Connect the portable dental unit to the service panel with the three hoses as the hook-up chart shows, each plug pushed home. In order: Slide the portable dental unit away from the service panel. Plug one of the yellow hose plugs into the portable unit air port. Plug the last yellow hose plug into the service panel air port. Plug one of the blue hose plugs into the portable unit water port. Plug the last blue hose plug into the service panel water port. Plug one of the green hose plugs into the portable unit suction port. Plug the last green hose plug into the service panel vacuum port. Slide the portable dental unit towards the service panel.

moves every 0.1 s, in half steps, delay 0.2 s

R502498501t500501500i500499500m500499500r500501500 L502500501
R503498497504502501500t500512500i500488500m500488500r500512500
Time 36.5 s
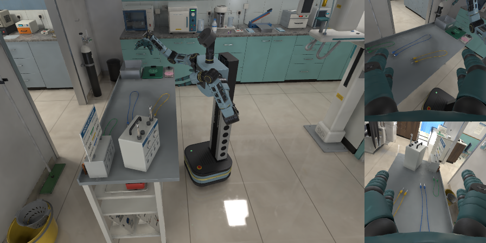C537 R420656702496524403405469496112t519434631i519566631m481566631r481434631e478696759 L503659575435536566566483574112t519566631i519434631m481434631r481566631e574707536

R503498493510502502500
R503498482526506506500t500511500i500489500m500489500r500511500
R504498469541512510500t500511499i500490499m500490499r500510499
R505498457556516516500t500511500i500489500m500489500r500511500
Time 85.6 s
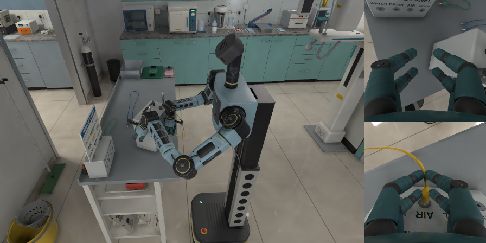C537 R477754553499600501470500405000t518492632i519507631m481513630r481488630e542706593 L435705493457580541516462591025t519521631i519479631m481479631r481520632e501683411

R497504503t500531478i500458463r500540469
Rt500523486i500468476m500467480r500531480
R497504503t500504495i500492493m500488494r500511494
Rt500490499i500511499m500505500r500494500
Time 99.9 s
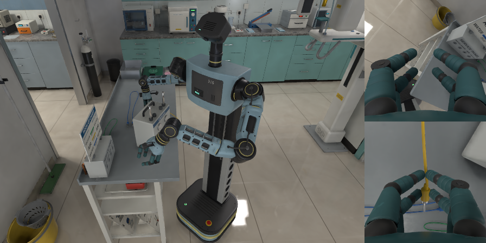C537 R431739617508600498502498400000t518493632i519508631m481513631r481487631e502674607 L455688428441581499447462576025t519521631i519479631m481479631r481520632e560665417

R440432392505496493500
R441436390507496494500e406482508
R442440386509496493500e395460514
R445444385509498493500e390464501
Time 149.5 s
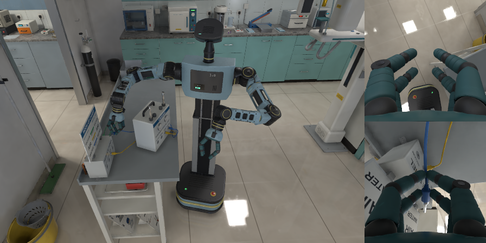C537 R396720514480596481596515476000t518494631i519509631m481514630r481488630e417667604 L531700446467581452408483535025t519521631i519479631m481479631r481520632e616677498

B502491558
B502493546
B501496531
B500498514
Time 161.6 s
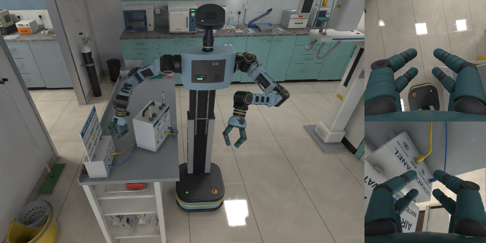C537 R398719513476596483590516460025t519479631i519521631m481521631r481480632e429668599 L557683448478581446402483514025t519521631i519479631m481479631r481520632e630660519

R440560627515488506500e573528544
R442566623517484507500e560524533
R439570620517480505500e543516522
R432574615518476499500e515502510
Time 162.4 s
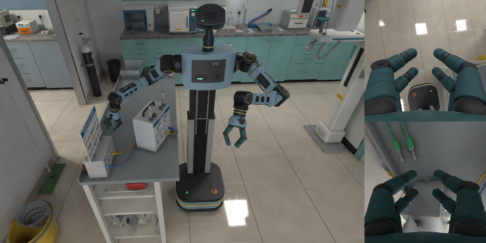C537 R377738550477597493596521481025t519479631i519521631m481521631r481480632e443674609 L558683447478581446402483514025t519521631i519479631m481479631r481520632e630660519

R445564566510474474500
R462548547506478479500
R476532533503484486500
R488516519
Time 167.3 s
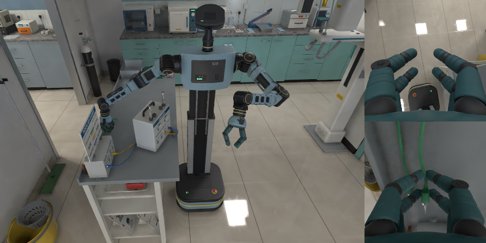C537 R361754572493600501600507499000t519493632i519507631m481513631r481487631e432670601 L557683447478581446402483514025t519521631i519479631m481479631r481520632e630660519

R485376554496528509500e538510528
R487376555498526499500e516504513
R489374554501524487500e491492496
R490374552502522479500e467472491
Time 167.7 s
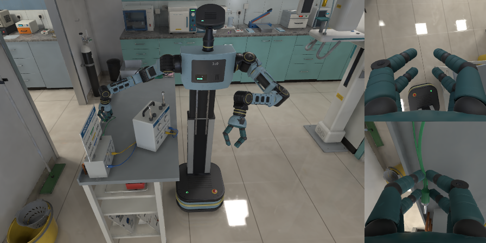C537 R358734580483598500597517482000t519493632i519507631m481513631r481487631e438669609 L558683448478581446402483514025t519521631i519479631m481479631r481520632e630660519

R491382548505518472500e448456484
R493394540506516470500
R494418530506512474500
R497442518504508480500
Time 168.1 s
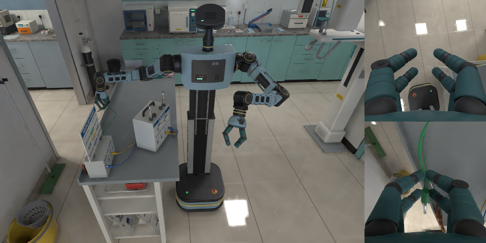C537 R356714589494600503595507470000t519494632i519507631m481513631r481487631e432664607 L557683447478581446402483514025t519521631i519479631m481479631r481520632e630660519

R500466511
R502482505502502494500
hold
hold
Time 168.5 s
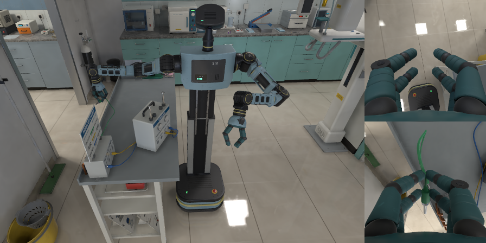C537 R355705591505600504594497466000t519494632i519507631m481513631r481487631e427659605 L557683447478581446402483514025t519521631i519479631m481479631r481520632e630660519

hold
hold
B502501500
B507505500
B515510500
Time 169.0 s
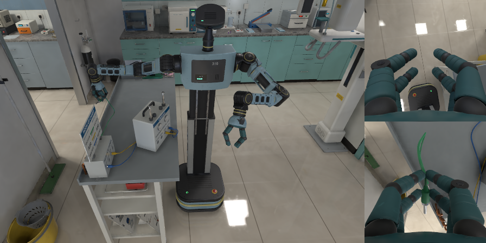C537 R355705592505600505594497466000t519494632i519507631m481513631r481487631e427658605 L557683447478581446402483514025t519521631i519479631m481479631r481520632e630660519

B523515500
B530520500
B537525500
B543529500
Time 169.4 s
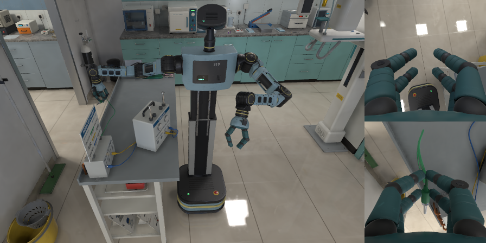C537 R359705587505600505594497466000t519494632i519507631m481513631r481487631e431659600 L561682443478581445402483514025t519521631i519479631m481479631r481520632e635660513

B548532500
B552535500
B555537500
B557539500
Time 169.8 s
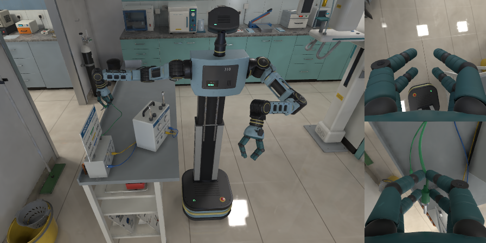C537 R374705566505600505594497466000t519494632i519507631m481513631r481487631e448659577 L576683422478581446402483514025t519521631i519479631m481479631r481520632e651660490

B558539500
B558539500
B557538500
B554537500
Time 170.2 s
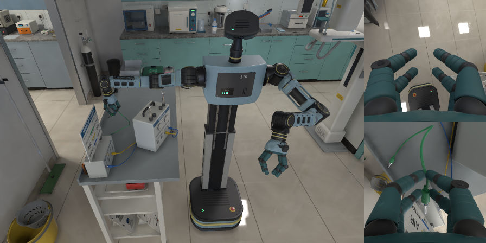C537 R389705545505600505594497466000t519494632i519507631m481513631r481487631e461659559 L591683401478581446402483514025t519521631i519479631m481479631r481520632e664660472

B551534500
B546531500
B541527500
B534523500
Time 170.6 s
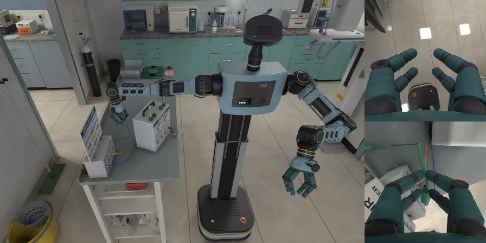C537 R408705520505600505594497466000t519494632i519507631m481513631r481487631e481658531 L610683375478581446402483514025t519521631i519479631m481479631r481520632e684660445

B528519500
B520514500
B512508500
hold
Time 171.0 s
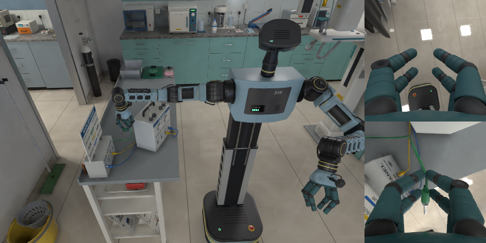C537 R417704507505600505594497466000t519494632i519507631m481513631r481487631e489658521 L619683363478581446402483514025t519521631i519479631m481479631r481520632e692660435

hold
hold
hold
hold
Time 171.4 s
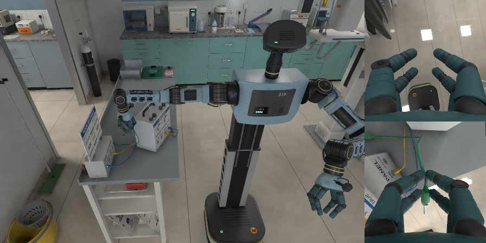C537 R419705505505600505594497466000t519494632i519507631m481513631r481487631e491658518 L621683361478581446402483514025t519521631i519479631m481479631r481520632e694660432

R506496496
hold
hold
hold
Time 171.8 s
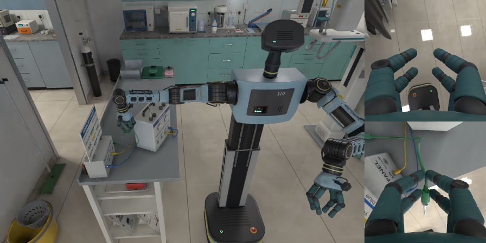C537 R419705505505600505594497466000t519494632i519507631m481513631r481487631e491659518 L621683360478581446402483514025t519521631i519479631m481479631r481520632e694660432

R505508504500506504500
R510518502503514510500
R520536499504528521500
R530554499505542530500
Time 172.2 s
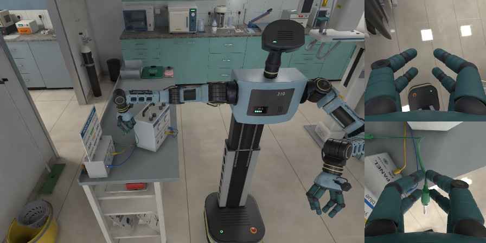C537 R419706505504600505593498464000t519494632i519507631m481513631r481487631e492660519 L621683361478581446402483514025t519521631i519479631m481479631r481520632e694660432

R544570498504556543500
R558580495502566548500
R577584492499572551500
R591582487494576547500
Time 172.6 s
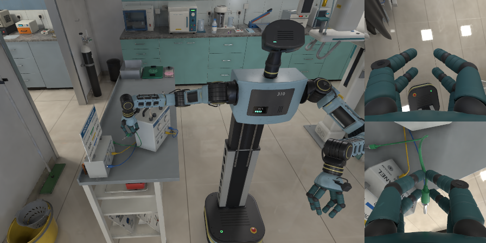C537 R422713505491599509584513447000t519494632i519507631m481513631r481488631e500667523 L621683360478581446402483514025t519521631i519479631m481479631r481520632e694660432

R607578487491574533500e636576483
R615574488488568519500
R620570496488564504500
R624566509488560491500
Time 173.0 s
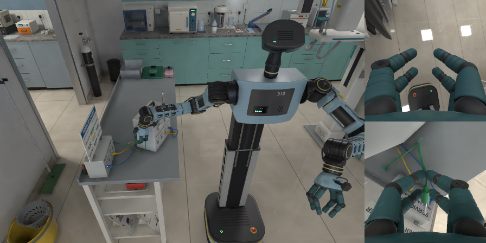C537 R436727503470594517549530418000t519494632i519507631m481513631r481488631e522681524 L621683361478581446402483514025t519521631i519479631m481479631r481520632e694660432

R623560526489560478500
R621556538490560470500
R615554553493564465500e549514479
R605552566493566463500
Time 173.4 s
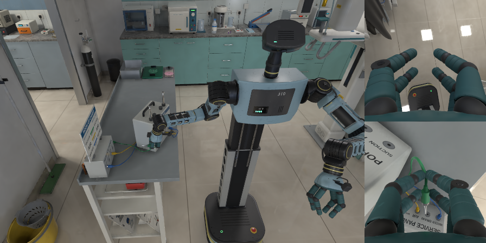C537 R458739505480596520513523404000t518494631i519507631m481513631r481488631e542688520 L621683360478581446402483514025t519521631i519479631m481479631r481520632e694660432

R586554571496564468500
R564552571497558475500
R540544557499546487500
R521532543500532494500
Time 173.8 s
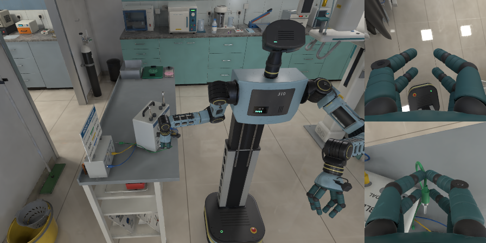C537 R475748515505598519481520404000t518494631i519507631m481513631r481488631e547689517 L621683360478581446402483514025t519521631i519479631m481479631r481520632e694660432

R509518525501518498500
R504508512
hold
hold
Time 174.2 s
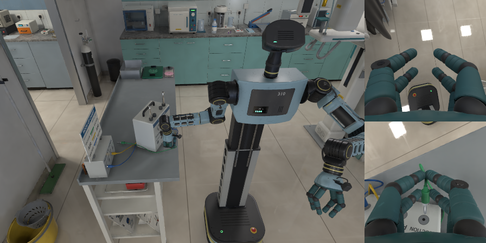C537 R479753521513598517465521408000t518494631i519507631m481513631r481488631e547689516 L621683361478581446402483514025t519521631i519479631m481479631r481520632e694660432

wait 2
R499500502
R497500501
hold
R499500502
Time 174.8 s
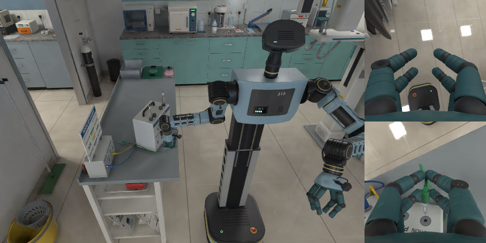C537 R479754522513598517465521409000t518494631i519507631m481513631r481488631e547690516 L621683360478581446402483514025t519521631i519479631m481479631r481520632e694660432

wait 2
R494502504
R488502508
R481502510
R478502511499500502500
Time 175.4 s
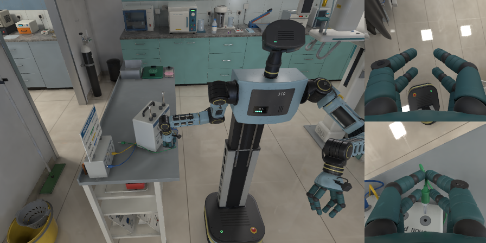C537 R478754522513598517465521409000t518494631i519507631m481513631r481488631e546690516 L621683360478581446402483514025t519521631i519479631m481479631r481520632e694660432

R478502511
R481500510
R483500510
R486500509
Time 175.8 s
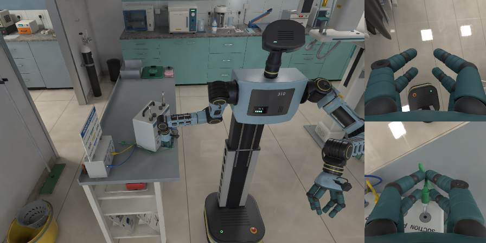C537 R475754523513598517464521409000t518494631i519507631m481513631r481488631e544690517 L621683360478581446402483514025t519521631i519479631m481479631r481520632e694660432

R488500508
R489498506
hold
hold
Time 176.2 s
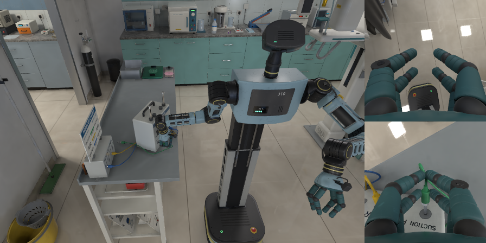C537 R472754525513598517464520409000t518494631i519507631m481513631r481488631e541689517 L621683360478581446402483514025t519521631i519479631m481479631r481520632e694660432

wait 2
R497500503
R491500507
R484500509
R478500511
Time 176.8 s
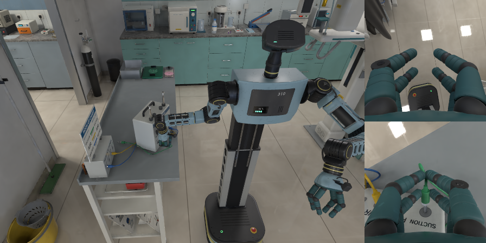C537 R471754525512598517464520409000t518494631i519507631m481513631r481488631e540689517 L621683360478581446402483514025t519521631i519479631m481479631r481520632e694660432

R473500513
R471500514
R471500514
R471500514
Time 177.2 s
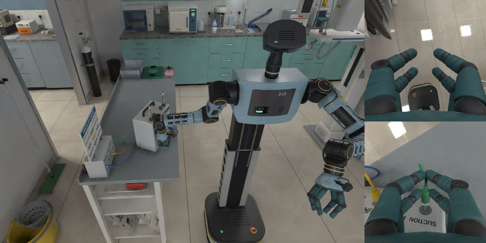C537 R469754526513598517465521409000t518494631i519507631m481513631r481488631e536689517 L622683360478581446402482514025t519521631i519479631m481479631r481520632e694660432

R469502513
R469502513
hold
hold
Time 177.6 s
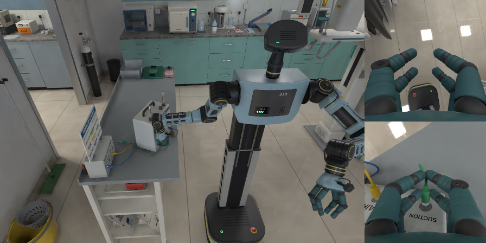C537 R466754527513598517465520409000t518494631i519507631m481513631r481488631e533688518 L622683360478581446403482514025t519521631i519479631m481479631r481520632e694660432

hold
R484502509
R481502510
hold
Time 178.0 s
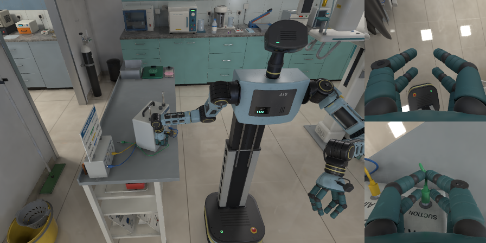C537 R466754527513598517465520409000t518494631i519507631m481513631r481488631e533688518 L622683360478581446403482514025t519521631i519479631m481479631r481520632e694660432

R481504510
R481504510
hold
hold
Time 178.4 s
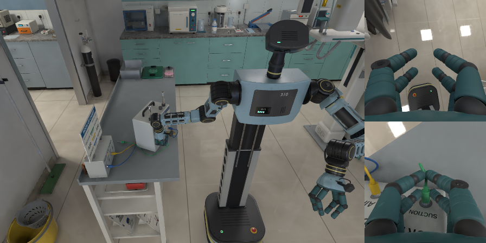C537 R465754527513598517465520409000t518494631i519507631m481513631r481488631e532688518 L623683360478581446403482514025t519521631i519479631m481479631r481520632e693660432

R480504511
hold
R478504513
hold
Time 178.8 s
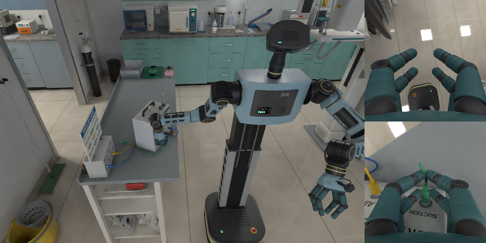C537 R465754527513598517465520409000t518494631i519507631m481513631r481488631e531688518 L623683360478581446403482514025t519521631i519479631m481479631r481520632e693660431

R478504513
hold
Rr500542467
hold
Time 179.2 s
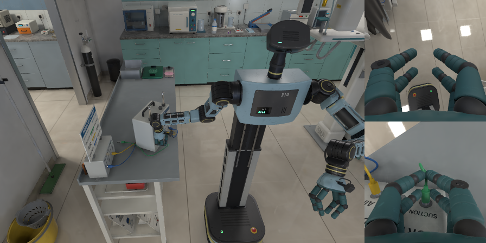C537 R465754527513598517465520409000t518494631i519507631m481514631r481488631e530688518 L623683360478581446403482514025t519521631i519479631m481479631r481520632e693660431

hold
R486504509
R491504507t500531478i500458464m500457467
R493504508t500522486i500468477m500465478r500533479
Rt500502496i500491494m500487494r500511494
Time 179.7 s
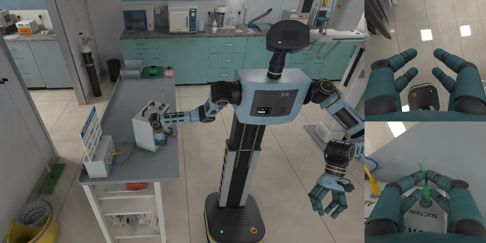C537 R465754527512598517465520409000t518494631i519507631m481514631r481488631e531688518 L622683360478581446403482514025t519521631i519479631m481479631r481520632e693660431

Rt500488500i500511500m500505500r500494500
Rt501486500i500514500m500507500r500491500
Rt501485501i500516501m500507500r500491501
Rt500493500i500509500
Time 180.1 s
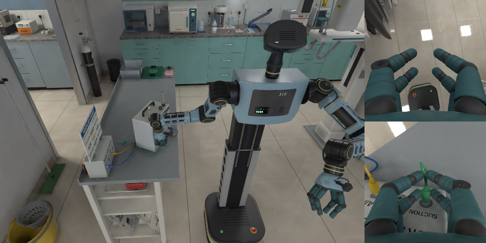C537 R465754527512598518465521409013t518485631i519514631m481518631r481484631e532688518 L622683360478581446402482514025t519521631i519479631m481479631r481520632e694660432

Rt500499500i500502500m500501500r500498500
hold
Rr500501500
Rt500501500
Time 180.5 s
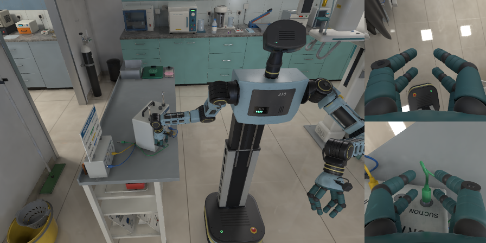C537 R464754528511598518464521409027t519479631i519522631m481521631r481479631e533688518 L621683360478581446402483514025t519521631i519479631m481479631r481520632e694660432

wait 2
R500490500
R504480495
R508466490
R514456486e513500501
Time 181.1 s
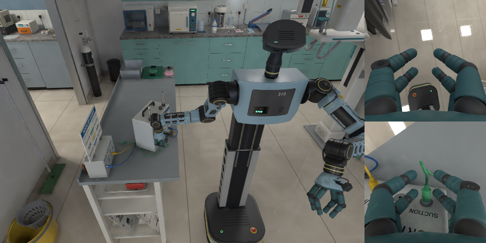C537 R464754527511598518464521409026t519479631i519521631m481521631r481479631e534688518 L621683360478581446402483514025t519521631i519479631m481479631r481520632e694660432

R518446481498498499500e519500501
R520436476497498501500e525500502
R522422468495496507500
R522406461491494512500
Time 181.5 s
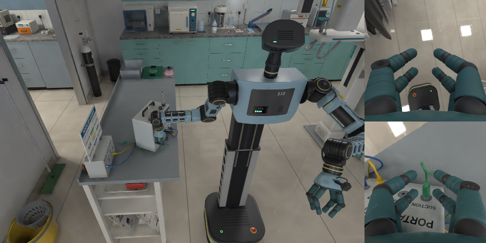C537 R466747525512598517464520409025t519479631i519521631m481521631r481479631e536688518 L621683361478581446402483514025t519521631i519479631m481479631r481520632e694660432

R517386453485490520500
R512372444481488527500e537480526
R500362440477486532500e528464543
R490360438474486533500e514456551
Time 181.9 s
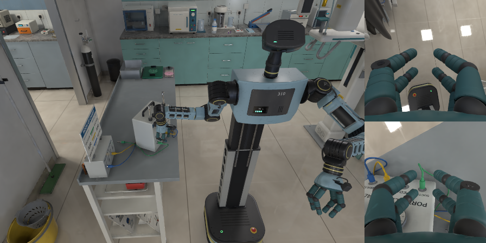C537 R469730518502599512467512406025t519479631i519521631m481521631r481479631e544687520 L621683360478581446402483514025t519521631i519479631m481479631r481520632e694660432

R480360436470484531500e493460545
R471362437467486530500e473470535
R463364436466486525500e455466536
R458366433469488524500e435470528
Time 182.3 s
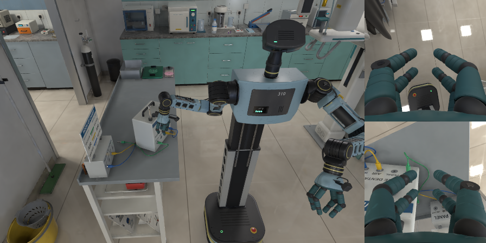C537 R468710508486599500473496404025t519480631i519521631m481521631r481479631e545682526 L621683360478581446402483514025t519521631i519479631m481479631r481520632e694660432

R456368428475490520500e415470520
R455374424480492518500e407456523
R454390421491494518500e401448521
R458410423500494517500
